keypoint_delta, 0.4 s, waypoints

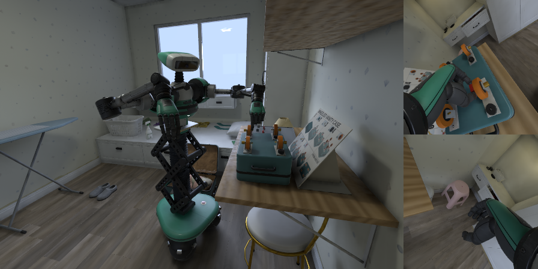R -115 218 711, 1 100 0, 34 0 -94, 42, tips 15 18 125, 21 75 125, 4 76 125, -12 76 122, -28 78 109. L 263 289 1008, -6 100 -1, 21 2 98, 5, tips 16 -32 124, 16 -60 125, 6 -44 63, -10 -43 56, -22 -42 51. Base. Camera 1336, -1 30 95, 100 4 0

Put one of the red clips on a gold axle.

R502501499498500504501500495t500500499i500500500m500500500r500500500l500500500 L501514498499499497501499507t503468486i507534482m500499500r500500500l500500500 B500500500
